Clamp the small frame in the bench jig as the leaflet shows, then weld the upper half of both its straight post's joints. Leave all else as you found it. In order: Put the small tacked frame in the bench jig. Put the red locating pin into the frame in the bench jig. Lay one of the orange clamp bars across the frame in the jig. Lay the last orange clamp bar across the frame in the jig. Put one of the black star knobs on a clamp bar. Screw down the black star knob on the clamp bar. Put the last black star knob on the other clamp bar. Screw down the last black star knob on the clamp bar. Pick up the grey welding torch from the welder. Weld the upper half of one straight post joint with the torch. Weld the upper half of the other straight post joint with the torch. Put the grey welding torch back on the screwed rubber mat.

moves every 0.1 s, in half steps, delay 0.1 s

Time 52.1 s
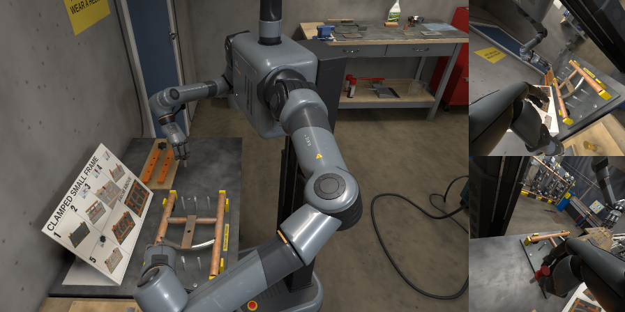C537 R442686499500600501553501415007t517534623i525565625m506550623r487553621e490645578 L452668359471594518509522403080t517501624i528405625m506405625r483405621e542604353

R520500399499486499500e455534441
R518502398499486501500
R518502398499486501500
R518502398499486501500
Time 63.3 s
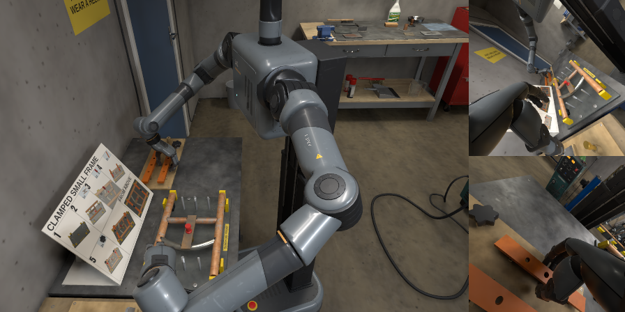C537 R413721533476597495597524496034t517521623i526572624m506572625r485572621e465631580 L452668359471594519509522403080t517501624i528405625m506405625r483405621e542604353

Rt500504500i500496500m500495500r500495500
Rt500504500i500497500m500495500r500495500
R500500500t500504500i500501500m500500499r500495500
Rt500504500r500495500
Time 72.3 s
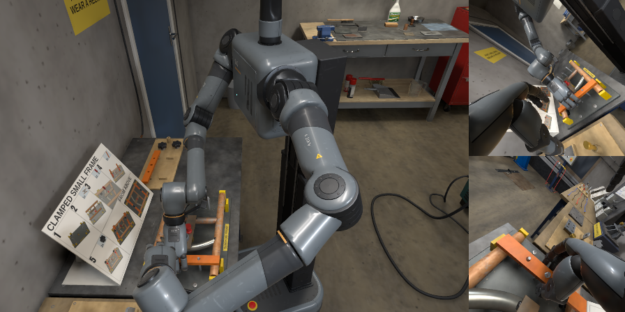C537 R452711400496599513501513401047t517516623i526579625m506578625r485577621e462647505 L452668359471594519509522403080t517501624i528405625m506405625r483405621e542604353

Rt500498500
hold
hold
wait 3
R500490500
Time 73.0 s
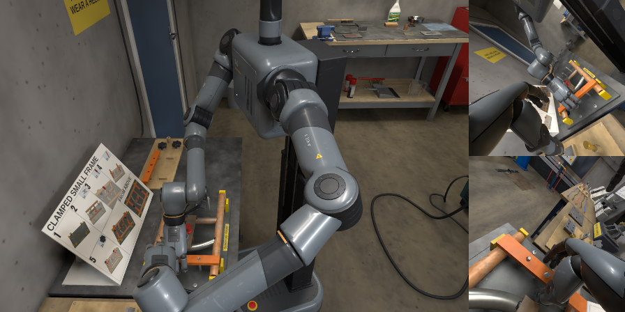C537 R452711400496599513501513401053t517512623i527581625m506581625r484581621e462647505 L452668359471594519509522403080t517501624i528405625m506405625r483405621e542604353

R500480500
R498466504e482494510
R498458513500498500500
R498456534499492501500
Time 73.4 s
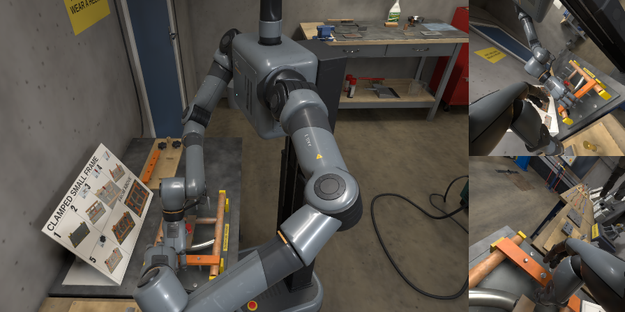C537 R452704401496599512502513401053t517512623i527581625m506581625r484581621e459646508 L452668359471594519509522403080t517501624i528405625m506405625r483405621e542604353

R495462558499488501500
R493472582498484504500
R490478597498480504500
R491484604498478504500
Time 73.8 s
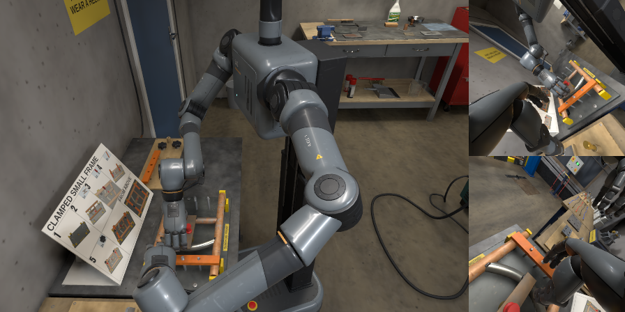C537 R450698417491599510513511401053t517512623i527581625m506581625r484581621e454646525 L452668359471594519509522403080t517501624i528405625m506405625r483405621e542604353

R491488607498478507500
R491488607498478507500
R490488608498478504500
R488488607498478504500
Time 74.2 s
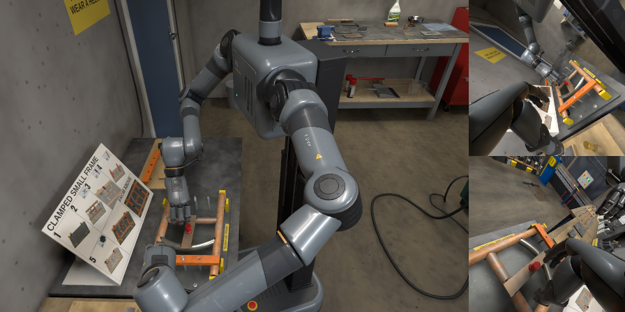C537 R448694440484599505529509405053t517512623i527581625m506581625r484581621e452642549 L452668359471594519509522403080t517501624i528405625m506405625r483405621e542604353

R490488608500478506500
R490486608500478506500
R490488608498478504500
R490488606498478504500
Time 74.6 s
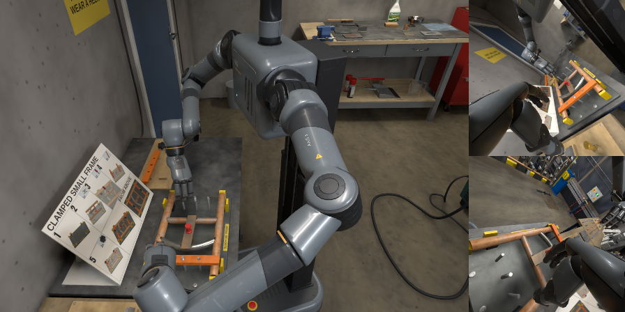C537 R446691464479598500544510411053t517512623i527581625m506581625r484581621e454629572 L452668359471594519509522403080t517501624i528405625m506405625r483405621e542604353

R490488606497478505500
R488486607497478505500
R488488610498478504500
R484490605498476504500
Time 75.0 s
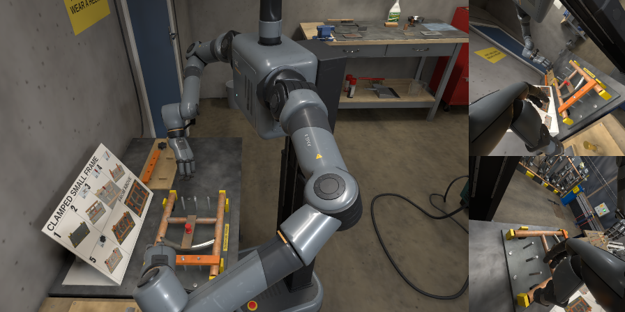C537 R444688487474596494558510419053t517512623i527581625m506581625r484581621e460608589 L452668359471594519509522403080t517501624i528405625m506405625r483405621e542604353

R480492601500476506500
R468498590501474504500
R456506580504472502500
R443514565508470500500
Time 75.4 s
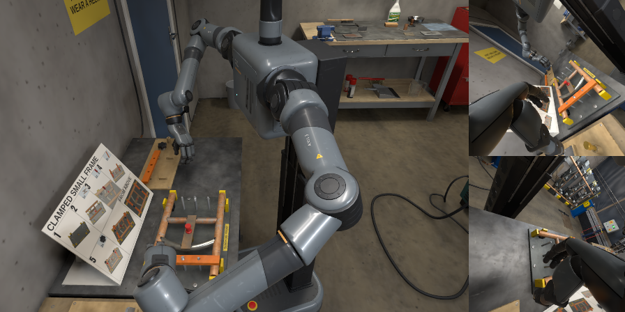C537 R437688507472595489572514432053t517512623i527581625m506581625r484581621e465592594 L452667359471594519509522403080t517501624i528405625m506405625r483405621e542604353

R432520553511468501500
R425524545511466501500
R425526545511466501500
R427526544513466499500
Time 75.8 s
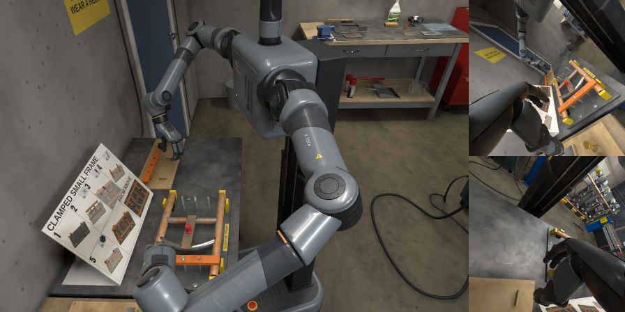C537 R422693518473596490587519454053t517512623i527581625m506581625r484581621e459597590 L452668359471594518509522403080t517501624i528405625m506405625r483405621e542604353

R428524543513468499500
R427524541513468502500
R428524543513468502500e466526466
R433522539511470501500e469520466
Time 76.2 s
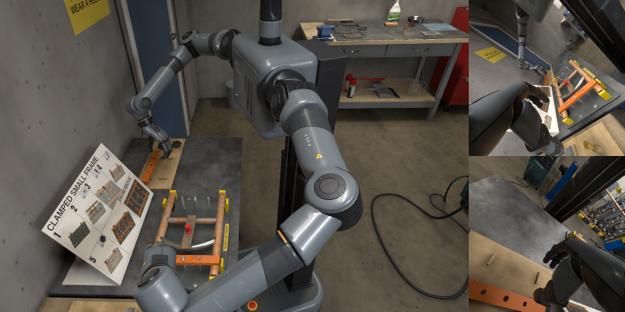C537 R406698527476597492595522479053t517512623i527581625m506581625r484581621e452604584 L452668359471594518509522403080t517501624i528405625m506405625r483405621e542604353

R441520534510474502500e469516466
R458516525508482503500e480514475
R474508516505488503500
R488504508
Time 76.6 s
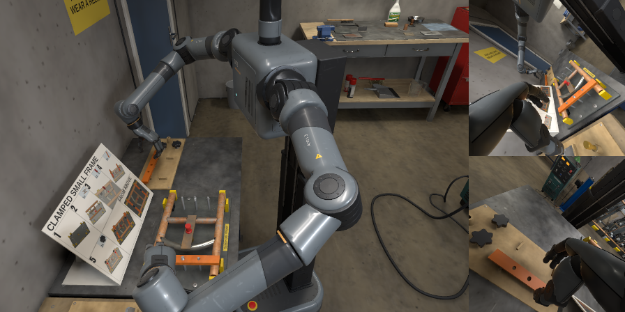C537 R397702533476597494597524495053t517512623i527581625m506581625r484581621e448607578 L452668359471594519509522403080t517501624i528405625m506405625r483405621e542604353

hold
hold
hold
R499508501
R499520501
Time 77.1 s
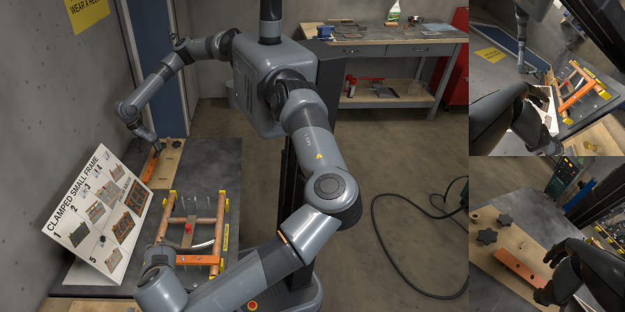C537 R396702533475597494597525495053t517512623i527581625m506581625r484581621e447607577 L452668359471594519509522403080t517501624i528405625m506405625r483405621e542604353

R499538501
R499550501
R500554500
R500552500500498500500
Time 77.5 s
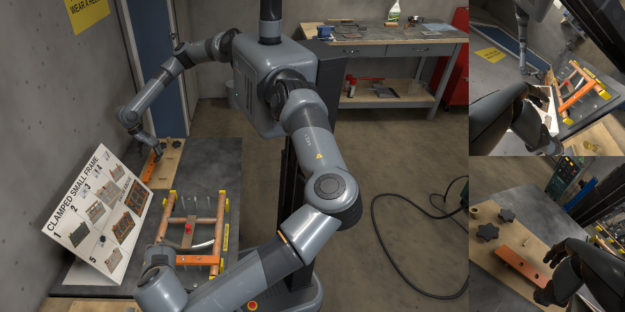C537 R396711534475597494597524495053t517512623i527581625m506581625r484581621e447613574 L452668359471594519509522403080t517501624i528405625m506405625r483405621e542604353

R499542501
R500530500
R501520501
R501512501
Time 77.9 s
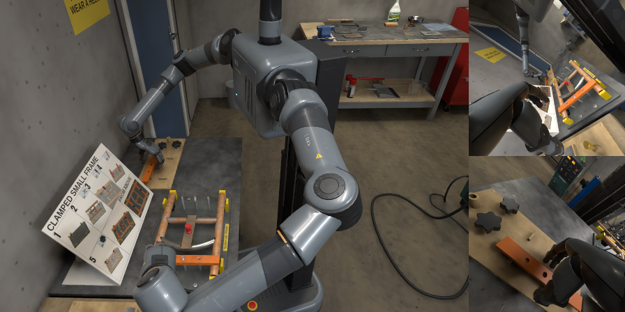C537 R396720534476597494597524496053t517512623i527581625m506581625r484581621e446618571 L452668359471594519509522403080t517501624i528405625m506405625r483405621e542604353

hold
hold
Rt500504500i500497500m500497500r500497500
R500500500t500506500i500495500m500495500r500495500
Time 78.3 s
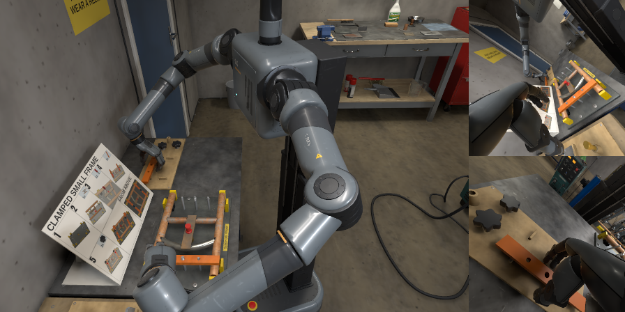C537 R396721534476597494597524496051t517513623i527581625m506580625r484580621e446618570 L452668359471594519509522403080t517501624i528405625m506405625r483405621e542604353

Ri500495500m500495500
Rt500504500i500495500m500495500r500495500
Rt500504500i499495500m500495500r500495500
Ri499495500m500495500r500495500
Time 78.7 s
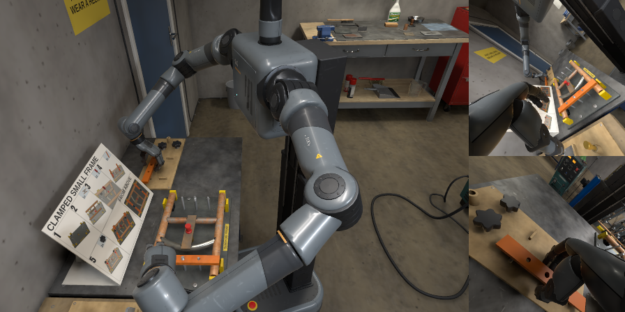C537 R396721534476597494597524496038t517519623i526574625m506573625r485574621e446618570 L452668359471594519509522403080t517501624i528405625m506405625r483405621e542604353

Rt500504500i499494500m500495500r500495500
Rt500504500i499494500m500495500r500495500
Rt500504500i500499500m500499500r500495500
Rt500504500r500495500
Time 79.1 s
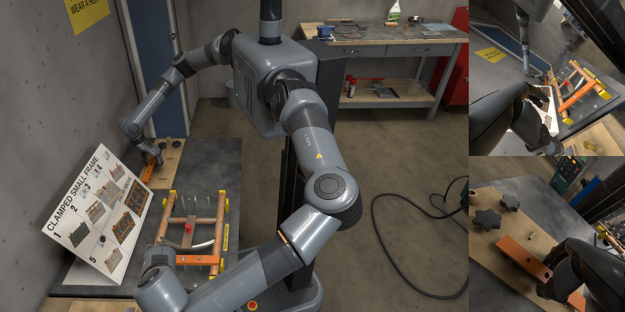C537 R396721534476597494597524496029t517523624i526569625m506569625r486568621e446618570 L452668359471594519509522403080t517501624i528405625m506405625r483405621e542604353

Rt500504500r500495500
Rt500504500r500501500
Rt500506499i500495499m500497499r500498499
Rt502521493i499486496m500493497r500496499
Rt504535486i498478493m500488496r500494498
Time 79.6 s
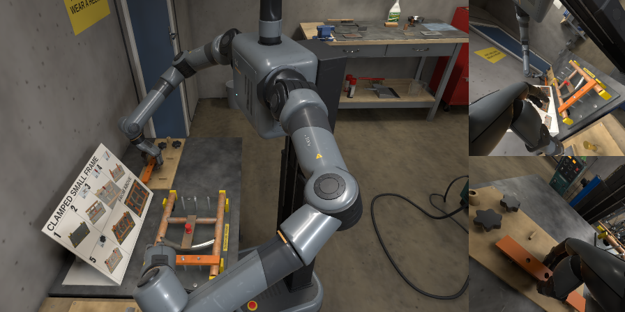C537 R396721534476597494597524496025t517527623i525568625m506568624r486567621e446618570 L452668359471594519509522403080t517501624i528405625m506405625r483405621e542604353

Rt505539482i498477492m500488496r500494498
Ri498477492m500488496r501493498
Rm500488496r500494498
Rt505538482i498477492
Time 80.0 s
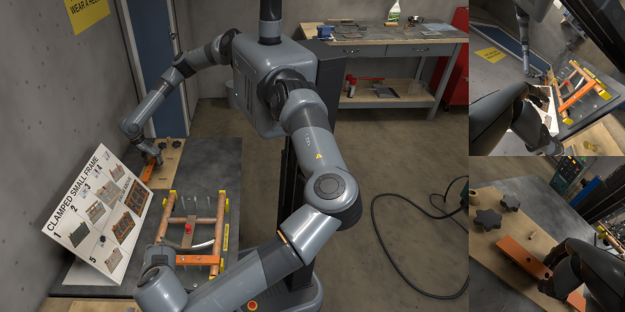C537 R396721534476597494597524496022t517528623i525567625m506568624r486567621e446618570 L452668359471594519509522403080t517501624i528405625m506405625r483405621e542604353

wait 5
R501500499
hold
hold
R501492499
R501484499
R503468497
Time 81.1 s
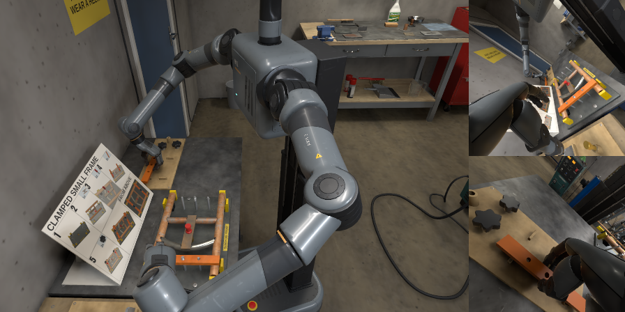C537 R396720534476597494597524496022t517529623i525568625m506568625r486567621e446618571 L452668359471594519509522403080t517501624i528405625m506405625r483405621e542604353

R510454493i498475491m500487495
R524438484499500501500
R538434474497498500500e508458533
R555442462497492500500e510460529
